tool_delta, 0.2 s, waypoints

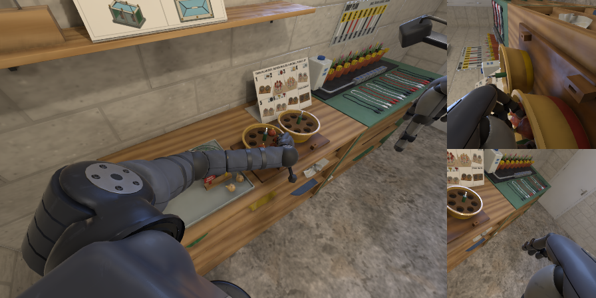R 363 235 269, 0 100 0, 68 0 73, 96, tips 15 -12 123, 21 106 124, 4 106 125, -13 107 122, -28 104 102. L 232 590 566, -39 63 68, -86 1 -50, 24, tips 14 -20 124, 15 -74 126, 7 -43 69, -10 -41 60, -22 -40 55. Base. Head 43 47. Camera 697, 0 74 68, 100 0 0

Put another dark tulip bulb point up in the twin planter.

R500500500 L478513483495500499501t499500500i500500500m500499504r500501505l501501504 B500500500
